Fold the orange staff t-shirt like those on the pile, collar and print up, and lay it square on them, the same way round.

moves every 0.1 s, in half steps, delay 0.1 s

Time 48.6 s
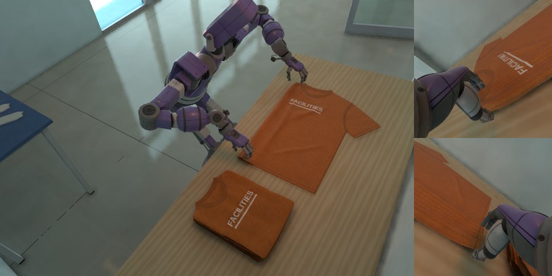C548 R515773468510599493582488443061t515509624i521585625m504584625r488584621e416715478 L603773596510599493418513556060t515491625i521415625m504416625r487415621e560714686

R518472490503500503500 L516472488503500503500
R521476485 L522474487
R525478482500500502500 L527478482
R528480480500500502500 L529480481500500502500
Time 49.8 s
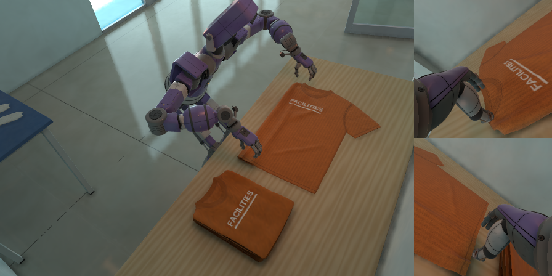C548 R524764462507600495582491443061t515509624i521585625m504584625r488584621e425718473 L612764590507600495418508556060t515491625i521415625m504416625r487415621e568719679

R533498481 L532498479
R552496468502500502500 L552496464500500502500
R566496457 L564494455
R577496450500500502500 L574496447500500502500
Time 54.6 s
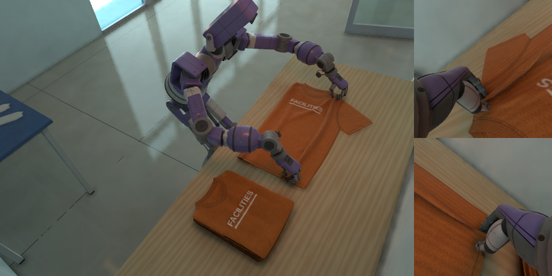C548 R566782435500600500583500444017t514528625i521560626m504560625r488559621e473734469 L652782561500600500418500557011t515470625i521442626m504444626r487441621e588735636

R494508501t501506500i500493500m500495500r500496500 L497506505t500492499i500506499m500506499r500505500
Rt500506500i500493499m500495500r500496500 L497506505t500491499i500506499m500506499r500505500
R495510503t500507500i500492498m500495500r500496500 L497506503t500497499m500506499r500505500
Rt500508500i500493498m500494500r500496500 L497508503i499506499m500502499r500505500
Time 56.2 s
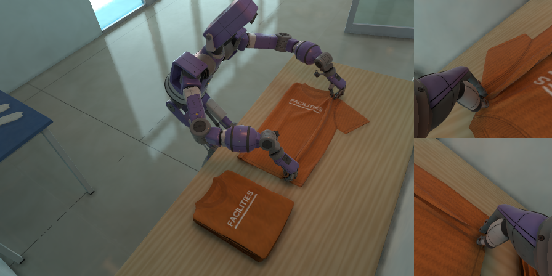C548 R564781436500600500583500444000t515536625i522551626m504552626r488547622e471734469 L650782562500600500418500557001t514465625i521449626m504448626r487452622e587735638

R496490501 L498488502
R491476504 L493474506
R486464509e482476492 L488462509
R479456515e476476491 L479454515
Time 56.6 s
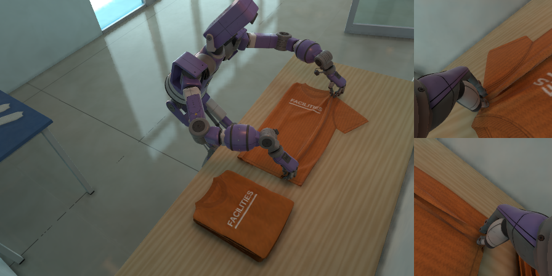C548 R563778437500600500583500444000t515536625i522551626m504552627r488547622e470733468 L649778563500600500418500557001t514465625i521449626m504448627r487452622e587734639

R473454518 L473454518
R468454521 L468452523
R468458521 L468460521
R480474512 L481476514
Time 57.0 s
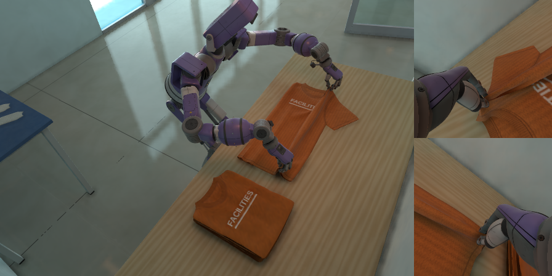C548 R557768441500600500582500443000t515536625i522551626m504552627r488547622e463729467 L643768568500600500418500557001t514465625i521449626m504448627r487452622e586731645

R493492504 L493492506
hold
hold
hold
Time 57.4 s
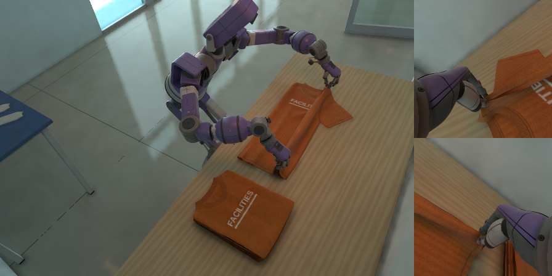C548 R555766442500600500582500443000t515536625i522551626m504552627r488547622e461727466 L642766569500600500418500557001t514465625i521449626m504448627r487452622e586730648

hold
hold
hold
hold
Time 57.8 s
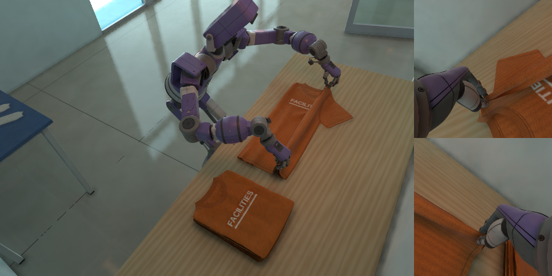C548 R555766442500600500583500444000t515536625i522551626m504552627r488547622e461727466 L642766569500600500418500557001t514465625i521449626m504448627r487452622e586730648

hold
hold
hold
hold
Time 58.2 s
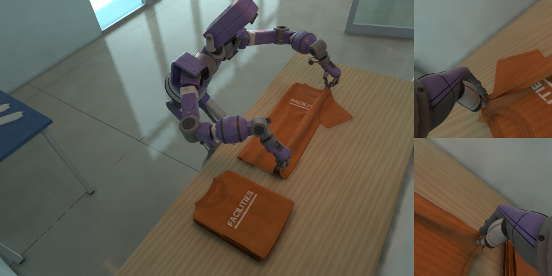C548 R555766442500600500583500444000t515536625i522551626m504552627r488547622e461727466 L642766569500600500418500557001t514465625i521449626m504448627r487452622e586730648

hold
R497494503 L497494503
R493488506 L491488506
R486478509 L486478509
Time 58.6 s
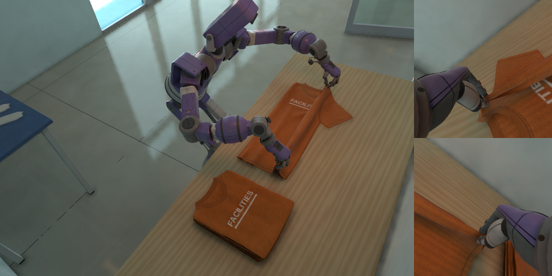C548 R554766443500600500583500444000t515536625i522551626m504552627r488547622e460727466 L641766569500600500418500557001t514465625i521449626m504448627r487452622e586729648

R480472512 L482472512
R475464516 L477464517
R471460519 L472460520
R468458521 L470458521
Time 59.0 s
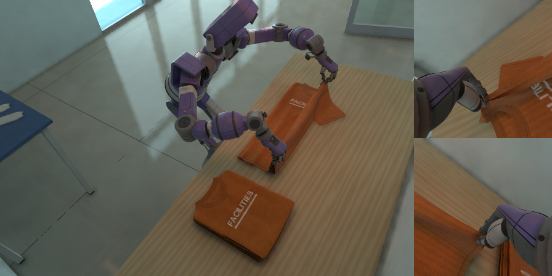C548 R550759446500600500583500444000t515536625i522551626m504552627r488547622e457725466 L637759572500600500418500557001t514465625i521449626m504448627r487452622e585727652

R468458521 L468458521
R468458521 L468460523
R468460521 L468460523e491476523
R466460522 L466458524
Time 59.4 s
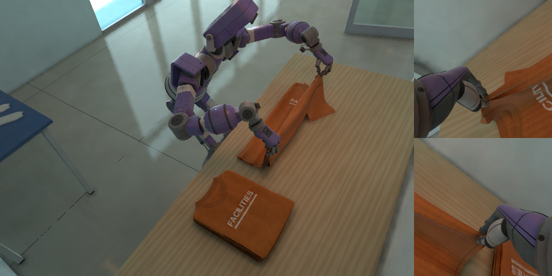C548 R543750451500600500583500443000t515536625i522551626m504552627r488547622e451722466 L630750577500600500418500557001t514465625i521449626m504448627r487452622e583724657

R464458522 L464458524
R464460524 L464460524
R464460524 L464460524
R464460522 L465462526
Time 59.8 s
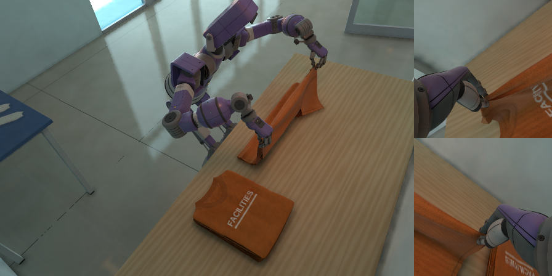C548 R536742456500600500583500444000t515536625i522551626m504552627r488547622e445718467 L622741582500600500418500557001t514465625i521449626m504448627r487452622e580720663

R464462524 L465462526
R462462525 L465462526
R462462525 L462462525
R462462525 L462464525
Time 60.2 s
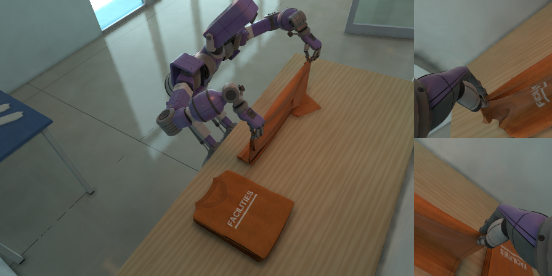C548 R528733461500600500582500443000t515536625i522551626m504552627r488547622e439716468 L615733588500600500418500557001t514465625i521449626m504448627r487452622e577717668

R462464525 L463464527
R466470522 L468470523
R471476519 L474474520
R480482512 L481482514
